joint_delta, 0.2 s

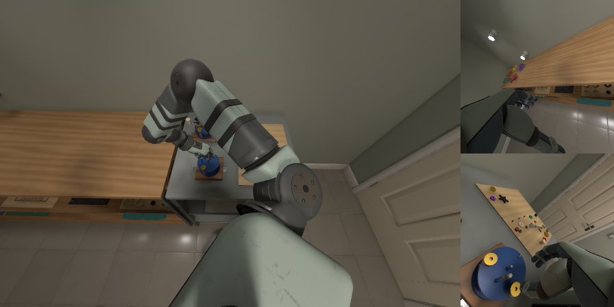R joints 116 13 24 92 69 -42 107, 416 -301 155, 0 0 -100, -79 -61 0, 36, tips 12 15 104, 20 63 105, 5 64 106, -8 34 55. L joints 151 49 52 106 68 -10 -37, 511 279 422, 0 0 -100, -100 0 0, 81, tips 13 10 103, 18 -89 104, 3 -89 105, -11 -90 102. Torso joints 811. Base. Head -54 55. Camera 97 -57 733, 33 -46 -82, -81 -59 0

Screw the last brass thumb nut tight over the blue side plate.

R537525439538474573392501t500500500i499499500m500500500r500500500 L499499500499499500500500 B500500500
